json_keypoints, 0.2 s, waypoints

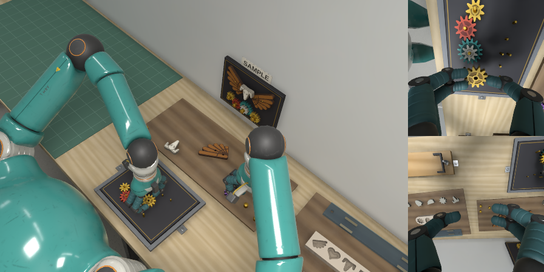R 422 -305 250, 0 -1 -100, 0 100 -1, 50, tips 0 -34 131, 12 33 132, -12 33 132. L 317 -49 64, 0 0 -100, 100 3 0, 28, tips 0 25 130, 12 -20 130, -12 -20 131. Base. Camera 11 -517 1074, 46 41 -79, 71 -71 4
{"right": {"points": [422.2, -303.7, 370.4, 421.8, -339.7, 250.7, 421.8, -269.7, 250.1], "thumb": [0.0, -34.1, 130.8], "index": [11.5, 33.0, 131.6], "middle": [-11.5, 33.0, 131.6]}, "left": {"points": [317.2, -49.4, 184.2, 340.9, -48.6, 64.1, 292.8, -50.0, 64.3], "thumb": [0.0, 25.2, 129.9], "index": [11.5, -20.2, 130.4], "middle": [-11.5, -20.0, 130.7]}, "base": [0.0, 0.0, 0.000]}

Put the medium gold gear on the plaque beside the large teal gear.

{"right": {"points": [422.6, -303.4, 370.2, 422.2, -339.5, 250.5, 422.2, -269.3, 249.9], "thumb": [0.0, -34.4, 131.1], "index": [11.5, 33.4, 131.8], "middle": [-11.5, 33.4, 131.8]}, "left": {"points": [294.5, -55.1, 173.2, 309.7, -55.7, 53.0, 276.2, -56.1, 53.4], "thumb": [0.0, 19.1, 127.5], "index": [11.5, -15.5, 128.5], "middle": [-11.5, -15.3, 128.2]}, "base": [-0.2, -0.2, 0.000]}
